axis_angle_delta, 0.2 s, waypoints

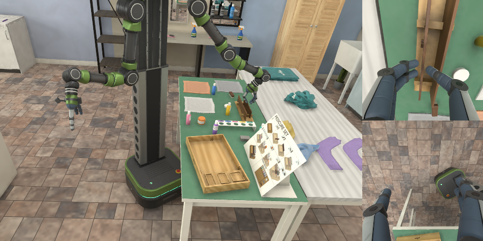R 208 -620 1074, 0 0 -100, -88 47 0, 126, tips 0 -75 146, 12 74 147, -12 74 147. L 319 639 913, 0 1 -100, -55 -84 -1, 14, tips 0 15 144, 12 -16 146, -12 -16 146. Base. Camera 1439 -828 1866, -67 49 -56, 56 83 7

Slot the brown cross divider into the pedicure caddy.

right position: 0.0 0.1 0.0
left position: 0.0 0.0 -0.1; gripper: 1.6; thumb: 0.0 0.2 0.1; index: 0.0 0.0 0.0; middle: 0.0 0.0 0.0
